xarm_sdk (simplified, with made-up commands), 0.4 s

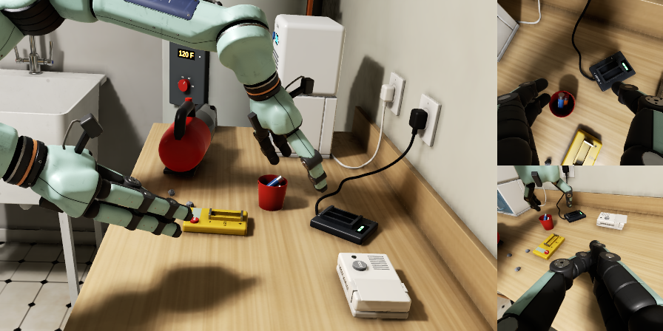R 476 532 125, 30 83 -48, 91 -40 -11, 0, tips 0 22 172, 15 27 192, -15 25 191. L 477 855 102, 12 48 -87, 95 -32 -4, 113, tips 0 69 176, 15 -67 178, -15 -68 178. Camera 982 137 460, -61 70 -38, 73 68 6
right.set_servo_cartesian([475.7, 531.8, 124.8, -167.1, -60.8, 55.1])
right.set_gripper_position(0)
right.move_thumb(0.0, 21.6, 172.5)
right.move_index(15.2, 26.9, 191.6)
right.move_middle(-15.2, 25.5, 191.4)
left.set_servo_cartesian([477.1, 855.2, 102.2, -177.1, -29.8, 70.0])
left.set_gripper_position(632)
left.move_thumb(0.0, 68.6, 176.3)
left.move_index(15.2, -66.9, 178.2)
left.move_middle(-15.2, -67.5, 177.7)

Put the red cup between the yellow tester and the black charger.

right.set_servo_cartesian([475.6, 531.8, 125.1, -167.1, -60.8, 55.2])
right.move_thumb(0.0, 44.7, 153.0)
right.move_index(15.2, 17.3, 190.6)
right.move_middle(-15.2, 19.6, 190.4)
left.set_servo_cartesian([431.1, 850.9, 78.1, -179.6, -27.5, 58.2])
left.move_thumb(0.0, 68.5, 176.4)
left.move_index(15.2, -67.6, 178.0)
left.move_middle(-15.2, -67.6, 177.7)
